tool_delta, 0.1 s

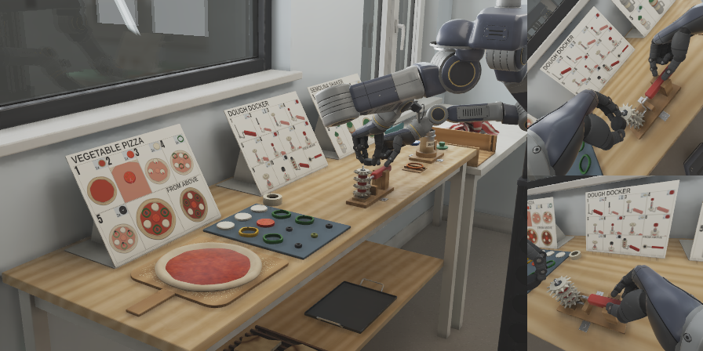R 389 615 2059, -38 74 -55, -82 0 58, 4, tips 15 33 124, 16 60 125, 6 44 74, -10 40 66, -21 39 60. L 319 562 1909, 0 100 0, 59 0 -80, 22, tips 15 -28 124, 24 -66 125, 6 -66 125, -10 -43 56, -22 -42 51. Base. Camera 713, 0 31 95, 100 0 0

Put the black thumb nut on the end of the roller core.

R500500500500500500499t500500500i500500500m500500500r500500500l501500500 L500500500500500490485t501488497i499506498m501505498r500500500l500500500 B500500500
